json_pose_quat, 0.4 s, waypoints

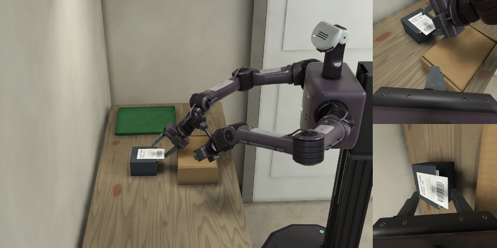R 729 5 99, 72 2 -69, -69 -3 -72, 68. L 570 141 155, 48 -52 -71, -74 -68 0, 0. Base. Camera 555 1724 1241, 3 -86 -51, -100 -3 -1
{"right": {"position": [0.729, 0.005, 0.099], "rotation": [0.282, -0.662, 0.638, -0.275], "gripper": 0.068}, "left": {"position": [0.570, 0.141, 0.155], "rotation": [0.154, 0.845, -0.372, 0.351], "gripper": 0.000}, "base": [0.000, 0.000, 0.000]}

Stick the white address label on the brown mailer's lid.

{"right": {"position": [0.733, 0.005, 0.095], "rotation": [0.282, -0.663, 0.638, -0.274], "gripper": 0.028}}
